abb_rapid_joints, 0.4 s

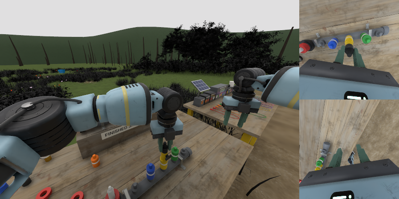R joints 144 44 -108 67 -74 98 -140, 602 -382 230, 0 -1 -100, -32 -95 1, 45. L joints 134 0 -95 71 106 -89 82, 520 -62 172, 0 -1 -100, 20 -98 1, 26. Torso joints 380. Base. Camera 217 0 501, 93 0 -37, 0 -100 0
T_ROB_R: MoveAbsJ [143.7,43.8,-107.5,66.6,-74.4,97.5,-140.2], vmax, fine, tool0;
T_ROB_R: g_MoveTo 45.1;
T_ROB_L: MoveAbsJ [133.8,-0.2,-95.5,71.3,106.0,-89.1,82.4], vmax, fine, tool0;
T_ROB_L: g_MoveTo 25.8;
Set_torso [380.1];
Set_base [0.0,0.0,0.0];

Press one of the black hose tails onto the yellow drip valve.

T_ROB_L: MoveAbsJ [134.0,-0.5,-95.5,70.7,106.1,-89.6,82.6], vmax, fine, tool0;
T_ROB_L: g_MoveTo 37.8;
Set_base [-0.2,0.1,0.0];
